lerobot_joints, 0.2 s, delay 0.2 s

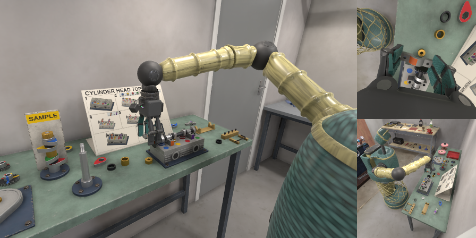R joints 120 20 73 103 117 78 -10, 654 87 137, 0 2 -100, 100 -7 0, 71. Torso joints 534. Base. Camera 90 432 456, 71 -61 -35, -64 -77 5
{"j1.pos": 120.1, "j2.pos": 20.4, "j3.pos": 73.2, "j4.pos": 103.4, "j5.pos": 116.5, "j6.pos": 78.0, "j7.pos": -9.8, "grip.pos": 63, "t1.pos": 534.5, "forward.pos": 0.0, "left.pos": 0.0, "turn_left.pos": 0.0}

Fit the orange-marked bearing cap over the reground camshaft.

{"j1.pos": 121.2, "j2.pos": 28.3, "j3.pos": 72.0, "j4.pos": 104.9, "j5.pos": 116.1, "j6.pos": 81.1, "j7.pos": -17.5, "grip.pos": 55, "t1.pos": 534.4, "forward.pos": 0.1, "left.pos": 0.0, "turn_left.pos": 0.0}
